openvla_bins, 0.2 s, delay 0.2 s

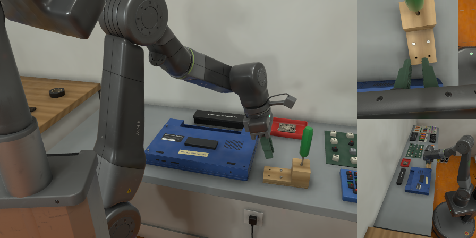R 253 91 944, 32 87 37, -32 47 -82, 17. Base. Camera 1438, -5 -88 -47

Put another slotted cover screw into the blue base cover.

134 143 135 128 129 127 40 128 128 128
